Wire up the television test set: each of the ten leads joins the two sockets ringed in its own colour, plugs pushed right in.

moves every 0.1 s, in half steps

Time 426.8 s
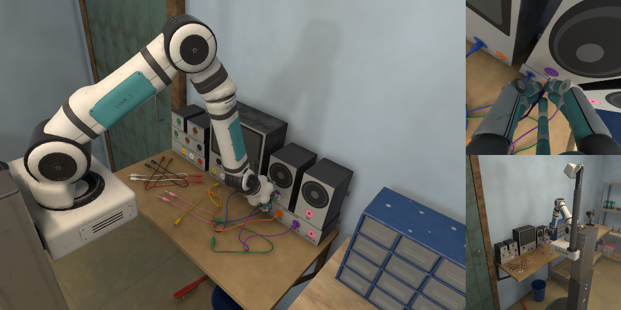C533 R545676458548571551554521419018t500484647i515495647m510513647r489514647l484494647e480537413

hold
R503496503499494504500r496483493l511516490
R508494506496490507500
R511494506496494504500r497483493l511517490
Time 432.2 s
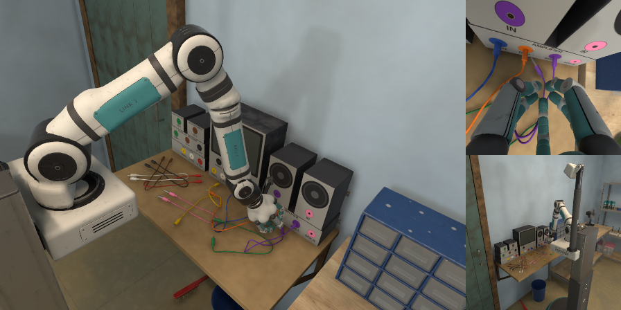C533 R550690440554581521510518402021t500482647i517494647m511515647r489515646l483494647e484543414

R503520494499508501500
hold
R499500499
hold
hold
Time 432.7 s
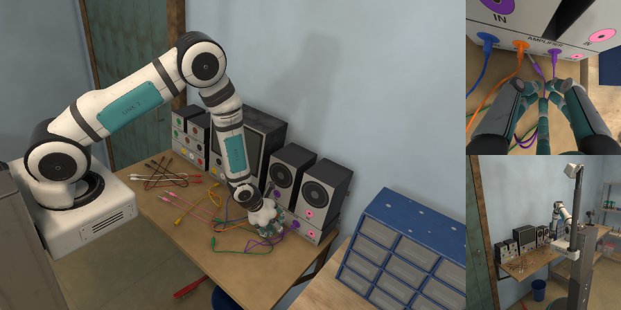C533 R551693439554582518507518402021t500482647i517494647m511515647r489515646l483494647e485545415

hold
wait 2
R500512500
R501526501
R503530500
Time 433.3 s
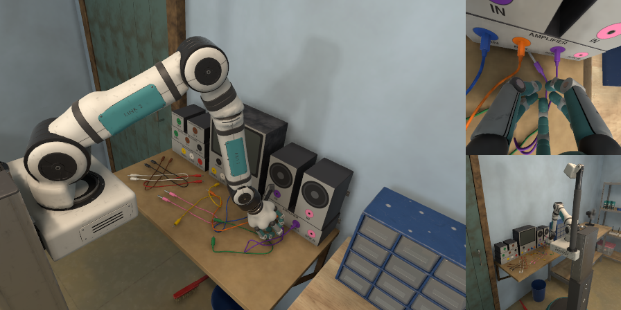C533 R551697439554582518507518402021t500482647i517494647m511515647r489515646l483494647e487548416

R507526496
R513520490
R520510489
R524504488
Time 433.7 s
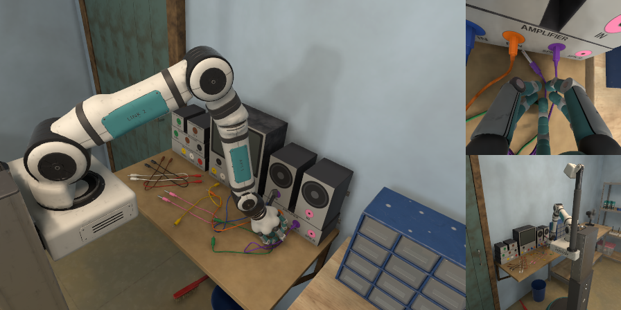C533 R555700438554582519507518402021t500482647i517494647m511515647r489515646l483494647e490552415

R524502488
R519504490
R511508495
R504512496
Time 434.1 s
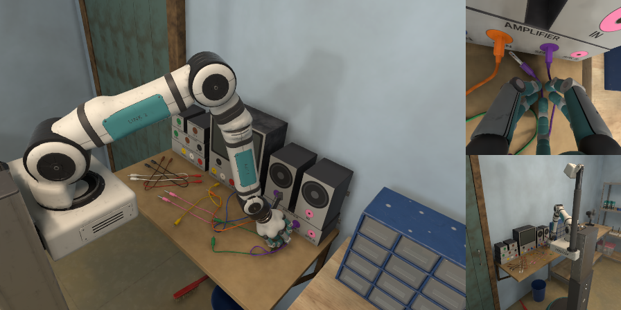C533 R559702436554582519507518402020t500482647i517494647m511515647r489515646l483494647e492555413

R500514497
R499516499
R499516499t500502500i498501500m499499500r501499500l502500500
R499510499t500502499i498501499m499498499r501499499l502501499
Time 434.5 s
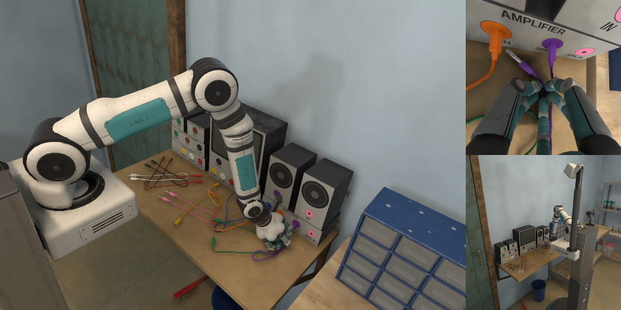C533 R559706436555582519507518402019t500483647i517494647m510514647r490514646l484494646e493558414

R499506499t500505498i493503497m496494497r504495497l506502497
Rt500508496i489504494m493490494r506491495l510504495
R499504499i490504494r505492495l509504495
Rt500505497m495494496l507503496
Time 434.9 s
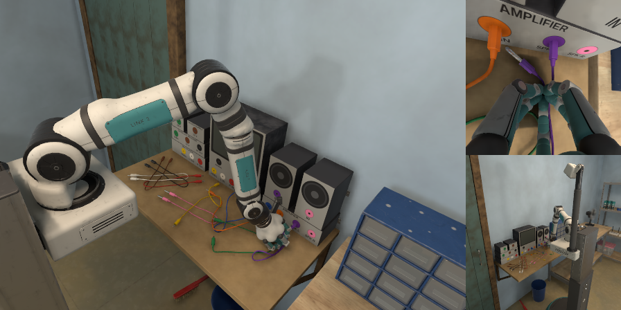C533 R559707436554582518507518402006t500488644i510496643m506508643r494509643l490497643e493559414

Rt500504498i494502497r504495497
Rt500498503i504499504m502502504r498503504l497499504
Rt500496502i505499502m502503502r497504502l496499502
Rt500501499i498501499m498498498r501499499l502501499
Rt500507496i491503495m493492494r505493496l508503495
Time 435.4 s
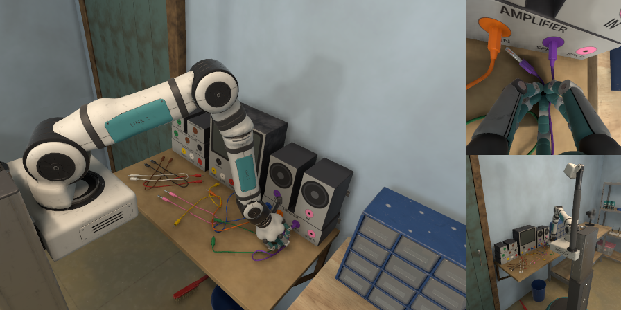C533 R559706436555582519507518402010t500486646i512496645m508510645r493510644l489496645e493559414

Rt500508496i490504495m493491494r505492496l509504495
Ri492503496l508503496
Rt500496502i505499503m502504502r497504503l495499503
Ri504499502m502503502r497503502l496499502
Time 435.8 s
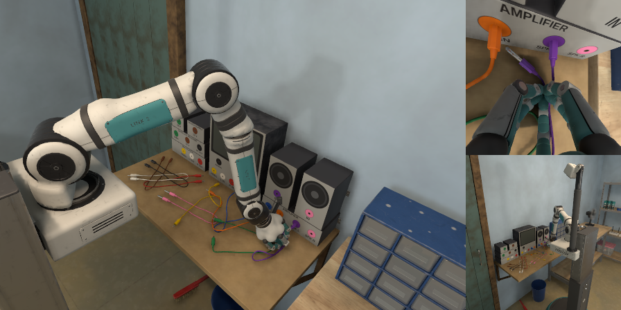C533 R559707436554582518507518402006t500488645i510496644m506508645r494509644l491497644e493559414

Rt500501500i499501500m499499500r500499500l501501500
Rt500506497i492503496m495493496r504494497l507503496
R499498499t500508496i490504494m493491494r505492495l509504495
R499490499l509503495
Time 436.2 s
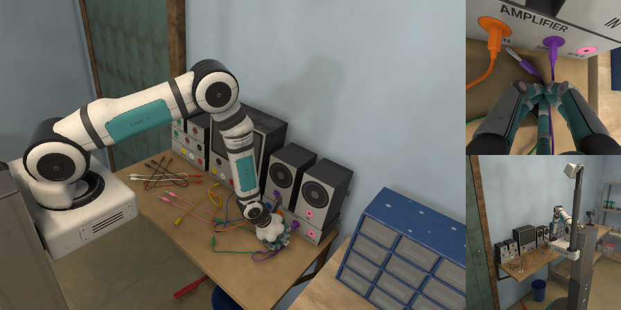C533 R559707436554582518507518402006t500488645i509496645m506508645r494508644l491497644e493559414

R499480499r504494496l507503496
R497476500t500501499i499501498m498498497r501499498l501501498
R497478500t500494501i506498501m503505500r496505501l493498501
R500480500t500492501i510497502m506508501r494508502l490497502
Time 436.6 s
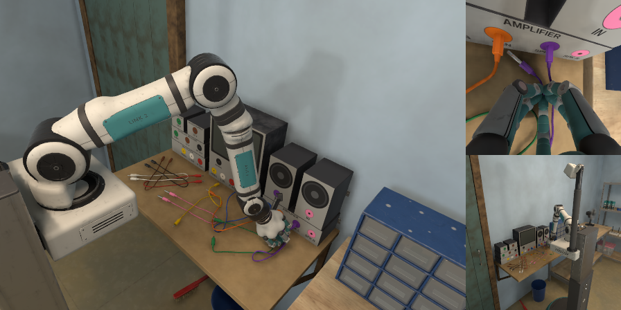C533 R559702436554582519507518402009t500487645i511496644m507510645r493510644l489496644e492555413

R500486500t500493501m505507502
R499492499t500496501
Rm502503502
Rm502503501
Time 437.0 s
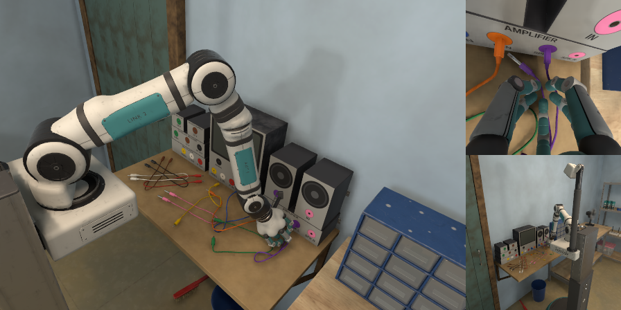C533 R559701436554582519507518402025t500479647i519494646m512516646r488516646l481494646e491554413

Rm502502501
hold
hold
hold
R503498492501488499500
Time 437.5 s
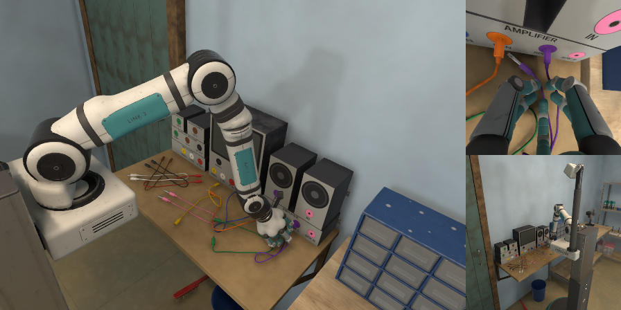C533 R559701436554582519507518402025t500479647i519493646m512517647r488516646l481494646e491554413

R507498482501474499500
R508498476501468499500m500501501
R506500480501470499500
R503504486501478499500
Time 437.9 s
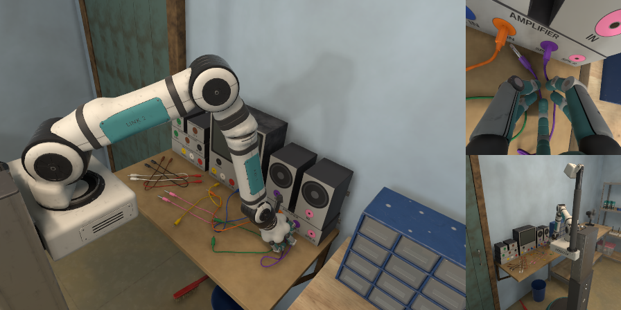C533 R560701432550581530528518406026t500479647i519494646m512517647r488516646l481494646e494555405

R502508493501488499500
R499512499
R499516499500498500500
R499516499
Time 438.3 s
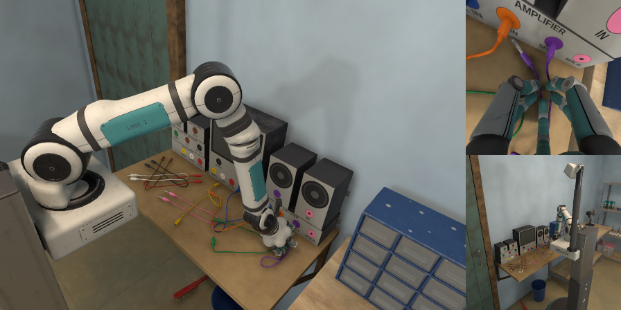C533 R561704432549581534533519408026t500479647i519493646m512517647r488516646l481494646e495558404

R499516499t500502500i499501500m498497499r501499500l501501500
R497510500t500505500i496502500m497495499r502497500l504502500
R499508501t500505500m496495499l504502500
Rt500505500i496502500m497495500r500498502l504502500
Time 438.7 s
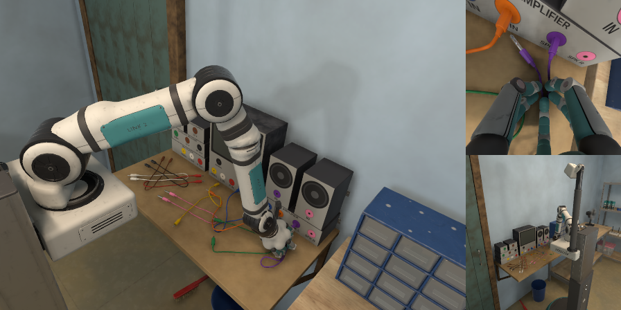C533 R560706431549581533533518407017t500483647i517494646m510514647r493514645l485494646e496559404

R501506501t500504500i496502500r499498502l503502501
Ri496502500r499498502
R500504503t500504498i495502497m496496497r499498499l504502498
Rt500501500i498501500m499500500r498499502l500501500
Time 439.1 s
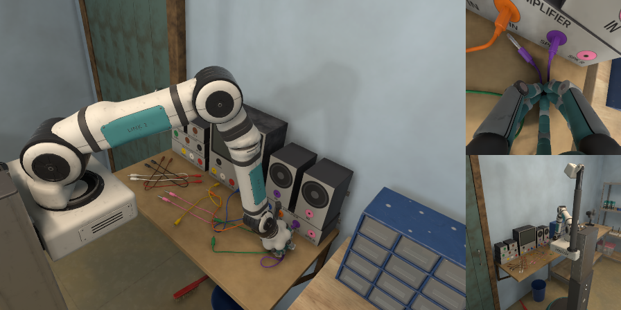C533 R560706431549581533533518407010t500487647i513495646m509510647r495511645l488496646e496560404

Ri499501500m499500500r497499502l499500500
Rr496500503
Ri499501500
Rr495500502
R500500503
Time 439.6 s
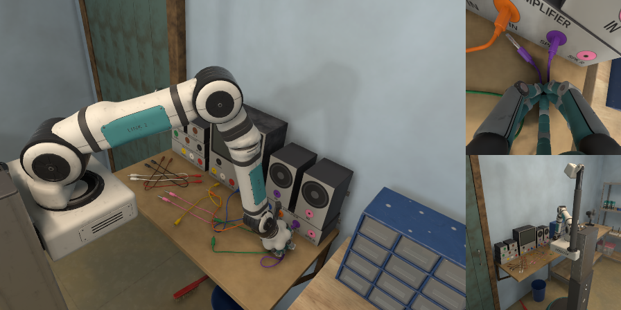C533 R561706431549581533533518407009t500487647i513496647m509511647r495510646l488496646e496560404

R500494503r494501503
R497490503
R497484503r495500502
R497482500
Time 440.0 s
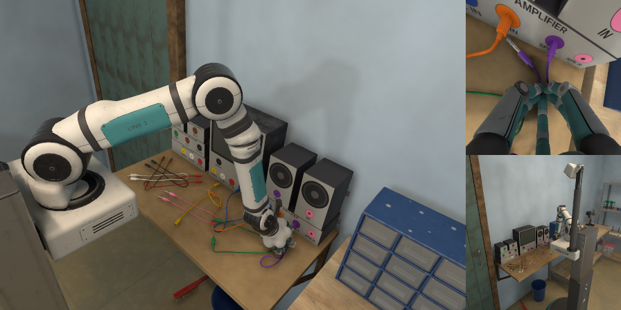C533 R561704432549581534533518408012t500487647i512497647m508511647r489511648l487496646e495558404

R497480497r501500499
R499486499r503500498
hold
hold
hold
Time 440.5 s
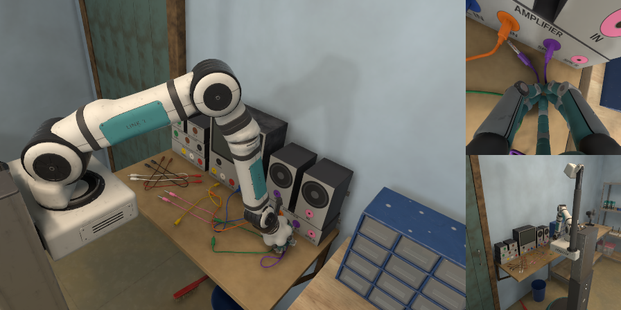C533 R561702432549581534533519408011t500487647i512496647m508511647r492511647l487496646e495556403

hold
R496494499499500499500t500497500i503499500m502502500r499502500l497499500
R493486496t500493500i506498500m504505500r497505500l494498500
R485468493499502501500t500490500i509497500m506507500r495508500l491497500
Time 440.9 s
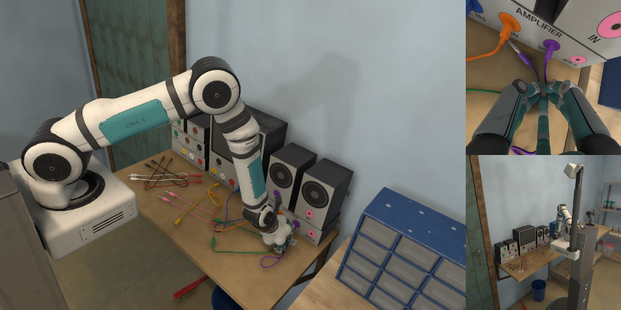C533 R560700431549581533533518407018t500483647i515495646m510513647r490513646l484495646e494554403

R476450490497504503500t500489500i511496500m506509500r494509500l490496500
R462440492497510506500i508497500
R449440496496514507500
R442448506494518508500t500499500
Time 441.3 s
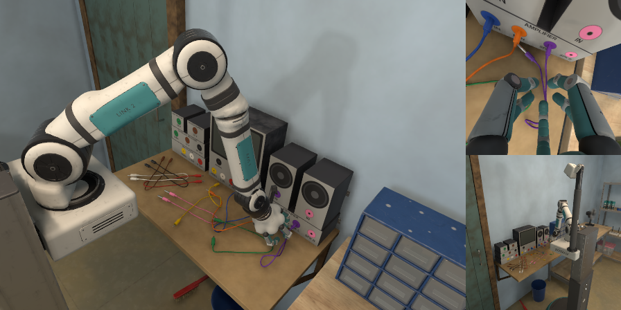C533 R551687430548584526524516404035t500474647i524492646m515521647r485521646l476492646e487541404

R439460512494520511500r499501500
R447474509494518511500
R459484501497514508500
R475490497500508506500
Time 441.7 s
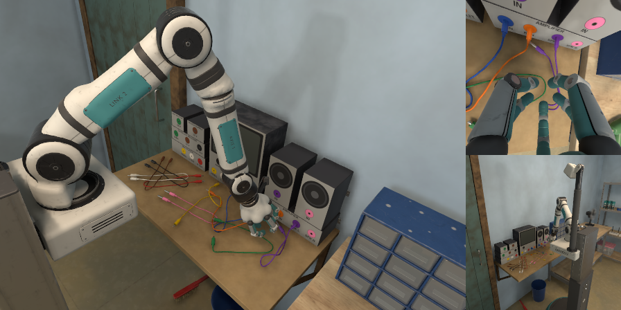C533 R540682431545588518511515402036t500474647i525492646m515521647r485521646l475492646e479533408

R487494496500504503500
R494498497499502501500
hold
hold
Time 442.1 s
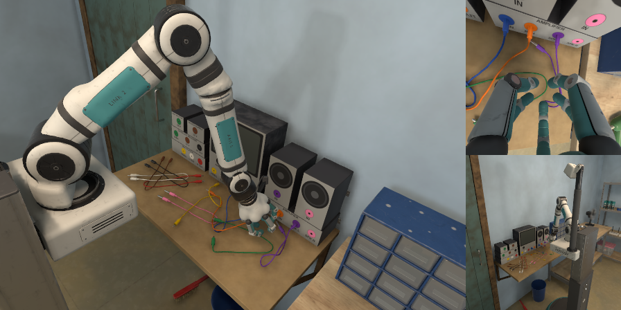C533 R540682431544588517510514401036t500474647i525492646m515521647r485521646l475492646e477532408

hold
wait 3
R501500499507508502500
R506500500515518505500
R510500502520526506500
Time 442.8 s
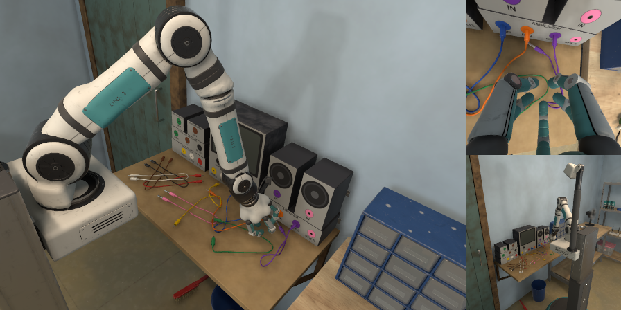C533 R541682431544588520500522402036t500474647i525492646m515521647r485521646l475492646e478532408

R511502503521530507500
R511502506525532509500
R514502506528534509500
R513502504528536509500
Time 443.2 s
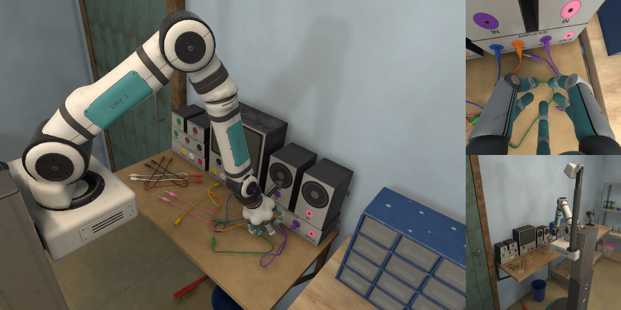C533 R544683432543586525474539412037t500474647i525492646m515521647r485521646l475492646e480534406

R513502504528536509500
R511502506528536506500
R507502504520528503500
hold
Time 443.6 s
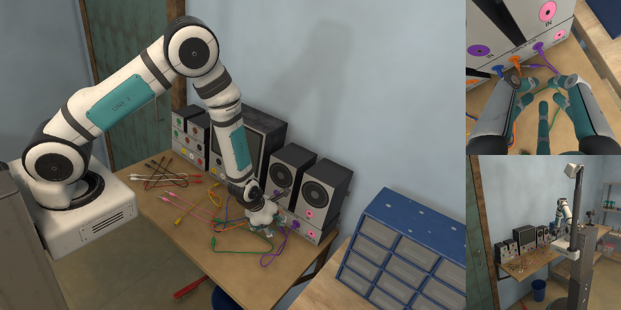C533 R546684434546584530454551427037t500474647i525492646m515521647r485521646l475492646e482536406

hold
hold
Rt500503500i500500501r500500501l500501501
Rt500514500i500501504m499499503r501500504l500502504
Rt500534494i500503506m499498505r502500506l500504506
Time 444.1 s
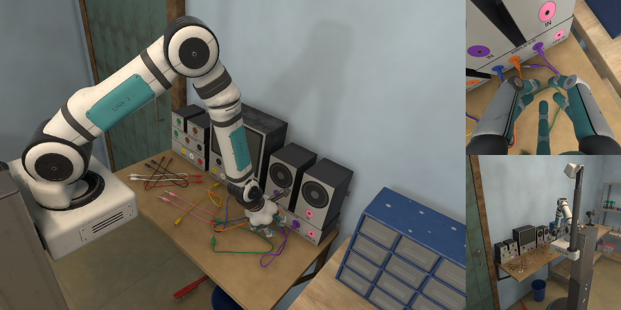C533 R546684434546584530454551427032t500482647i526492649m515521649r485522649l474493649e482536406

Rt500542487i500504507m499499507r503500507l500506507
Rt500536484i499504504m498498505r503499504
Rt500519489i497503501m498498502l502504501
Ri497502500r503497500l502502500
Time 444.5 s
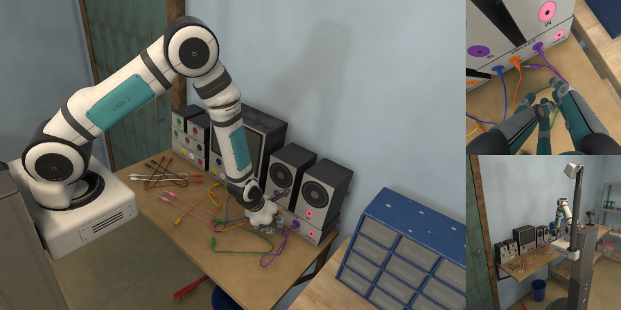C533 R546684434546584530454551427032t500522633i525496655m514520655r487522655l474498655e482536406

Rt500501500i497501499m498497499r502497499l502501499
Rt500494505i489502491m496494492r506491490l511501491
Rt500486510i496498476m498496477r503493476l505497476
Rt500480513i500496461m502502461r497501461l497493461
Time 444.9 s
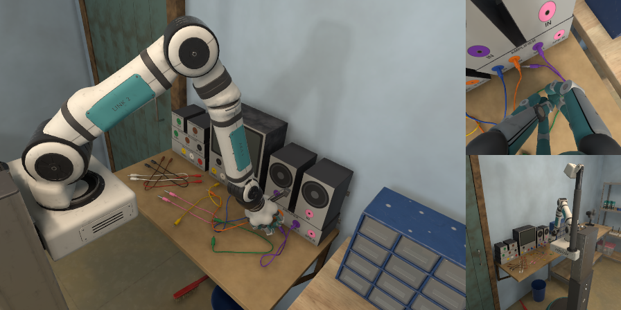C533 R546684434546584530454551427019t500520635i514498639m511512641r489512641l485498639e482536406

Rt500481511i510494464m506509463r494508463l491493466
Rt500481511i511495478r496510474l491495480
Rt500492504r498505492
Rt500497501i504498497m502503497r498503497l496499497
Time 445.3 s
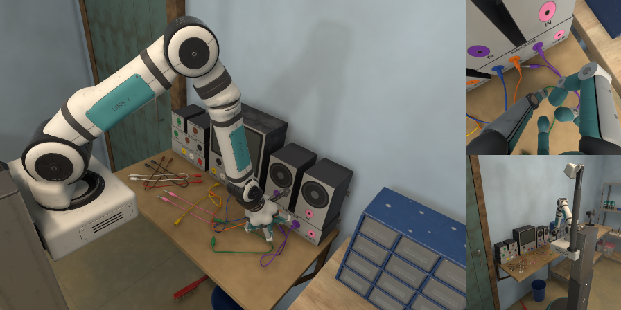C533 R546684434546584530454551427019t500501646i524492609m515521609r485520610l476492611e482536406

Rl498499497
Rt500494502i502499503m501501503r499502502l498499501
Rt500473509i510497521m506508521r494509521l490497520
Rt500441509i532490537m520527536r480528537l468490536
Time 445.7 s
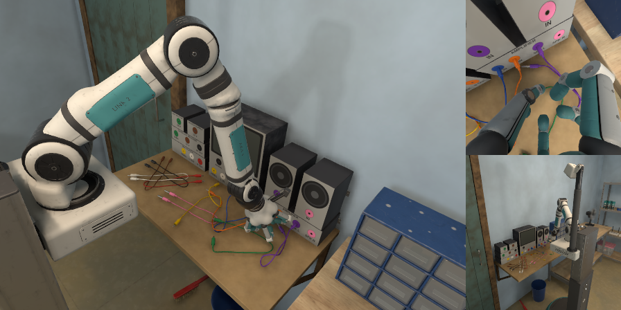C533 R546684434546584530454551427037t500484653i530490622m519526622r482525622l470490622e482536406

Rt500429501i548485533m529540533r470541533l452485533
Rt500442494i550484517m530542517r469542517l450484517
Rt500463490
Rm509513498r491513498l485495498
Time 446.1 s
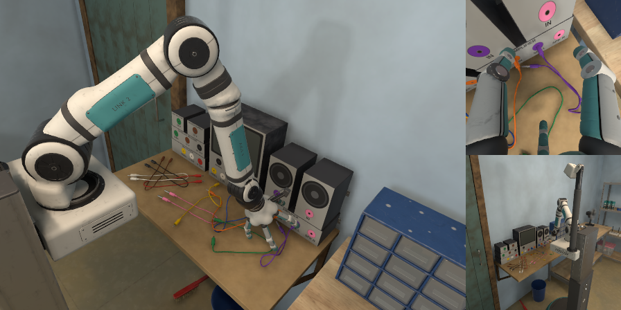C533 R546684434546584530454551427158t500414649i583473647m551571647r449571648l416473648e482536406

hold
hold
Rm501501500
R497498497500502500500t500509500i497501500m498497500r502497500l503501500
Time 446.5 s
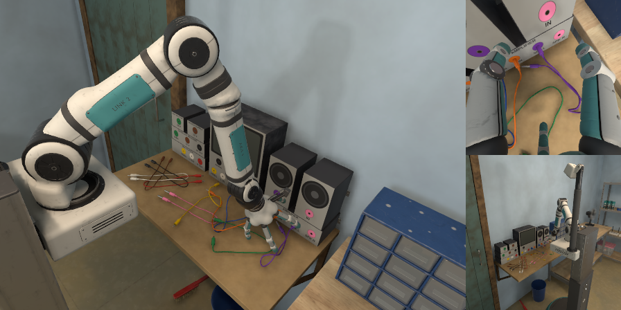C533 R546684434546584530454551427158t500410646i585472647m553573646r447573646l415473647e482536406

R496496496t500513500i494502500m496494500r504494500l507502500
R492492491494500500500t500512500i491503500m494491500r505492500l509503500
R488486481486496500500t500508500i490503500m494491500r506492500l510503500
R488484479477486500500t500506500i490503500m494491500r506491500l510503500
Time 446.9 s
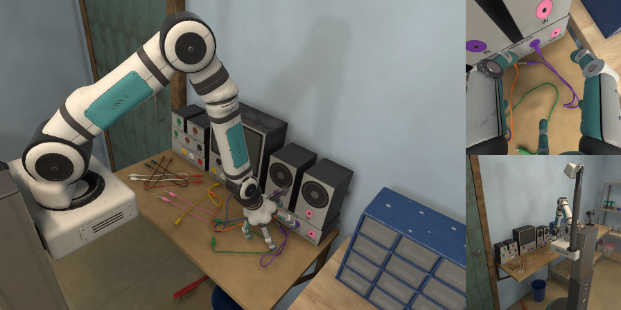C533 R544682431546586524456545423138t500425647i574476647m546562647r454563647l426476647e481534406

R492488480472478499500i490503500m494492500r506491500l510503500
R496490482470474501500t500504500i491503500m493491500r507491500l510503500
R499492484474476502500t500505500i490503500m493491500r507491500l510503500
R500496486480478505500t500506500i491503500m493491500r507491500l511503500
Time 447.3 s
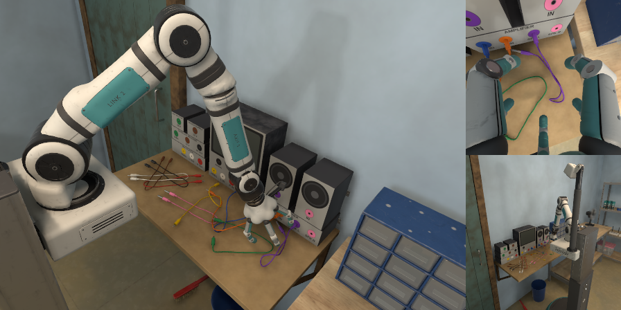C533 R544681427541590514471528408116t500431647i562480647m538552647r462552647l438480647e478531406

R503496486481478507500t500507500i490503500m493491500r507491500l511503500
R507498482481474510500t500508500i490503500m493491500r507491500l511504500
R509500480481470512500t500508500i490503500m493491500r507490500l511504500
R512500480481466515500t500509500i489504500m493490500r507490500l511504500
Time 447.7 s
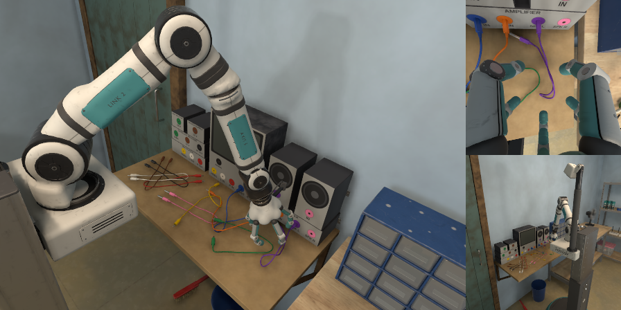C533 R545681423531595508490512401092t500440647i551483647m530541647r470541647l451484647e479532405

R515502480481458521500t500508500i489504500m493490500r507490500l511504500
R519506479481450524500t500509500i489504500m493490500r507490500l511504500
R524510482483448525500t500510500i489504500m493490500r507490500l511504500
R528516489487450524500t500511500i489504500m493490500r507490500l511503500
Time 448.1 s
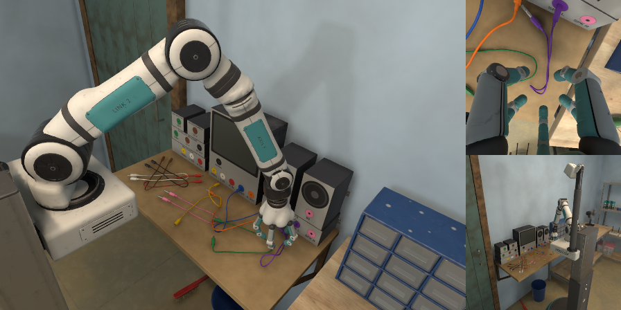C533 R550683420511599503526500403065t500452647i538488647m521530647r478530647l464489647e483537404

R531522501491454520500t500511500i489504500m493490500r507490500l511503500
R530526510493462515500t500511500i488503500m497495500r503495500l506502500
R524522513496474510500t500511499i493502499m497496499r503495499l506502499
R517516512499486504500t500511500i495501499l505501500
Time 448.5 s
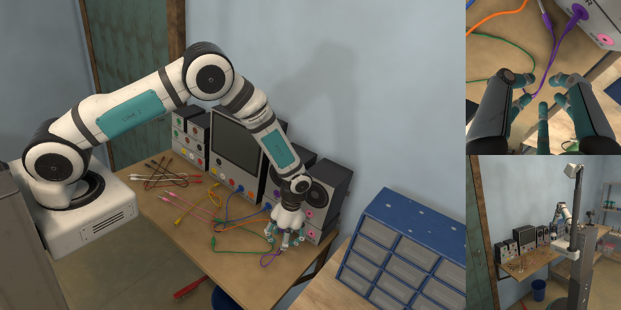C533 R556689422500600500549500413044t500466647i527491647m516523647r483522647l472491647e490548406

R508508509500494500500t500503500i497501499m498498499l503501499
R503502506t500503499i492503498m495494498r505494498l507502498
Rt500502500i499500500m500499500r501500500l501500500
hold
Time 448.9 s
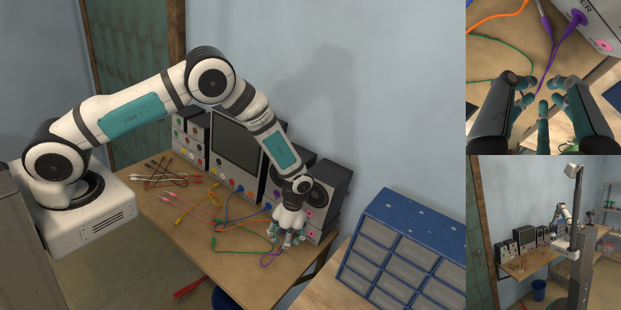C533 R557690423500600500550500414035t500471646i522493646m514519646r486519646l477492646e491550406

Rt500503499i498501499m499498499r501498499l503501499
Rt500501500i502500500m501501501r499501501l499500500
R499498499500498500500t500501500i499500500m499500500r500499500l501501500
Rt500504499i496501498m497497498r502497498l504502498
Rt500500501i502499501m501502501r499502501l498500501
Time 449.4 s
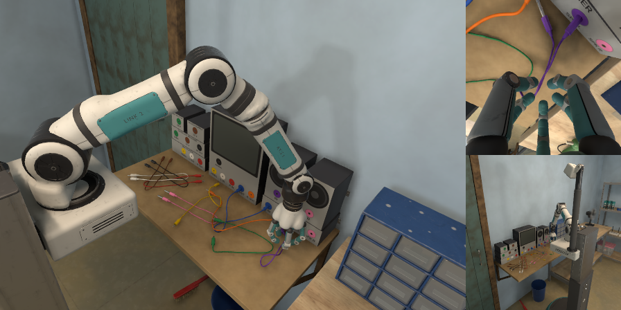C533 R557690423500600500551500414033t500473646i522493646m514519646r486519646l478493646e491550406

Rt500501501i503499501m502502501l497499501
Rt500500501
hold
R499502501500502500500
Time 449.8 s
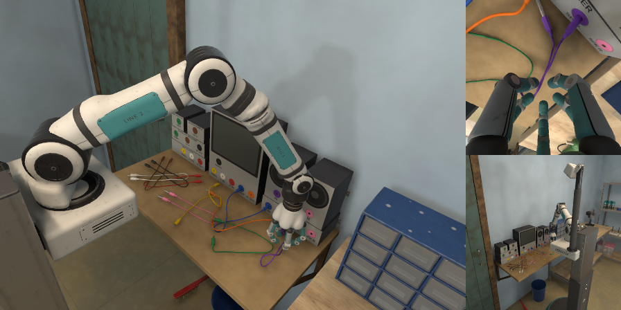C533 R557690423500600500551500414036t500474647i525492647m515521646r485521647l475492647e491550406

R505512509500504500500
R512522513500506500500
R512526513
R507526507501502499500
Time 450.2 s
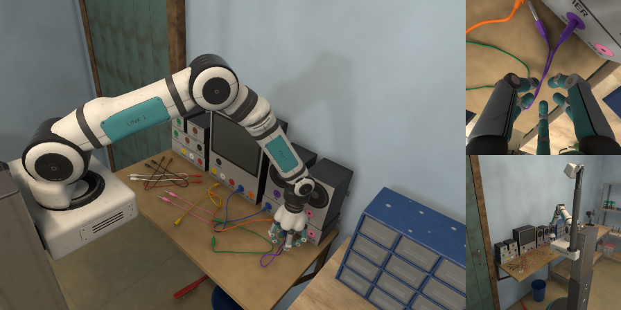C533 R559694425500600500548500412036t500474647i525492647m515521647r485521647l475492647e493555408

R503526503
R499526499
R497526500500500500500
R497524500
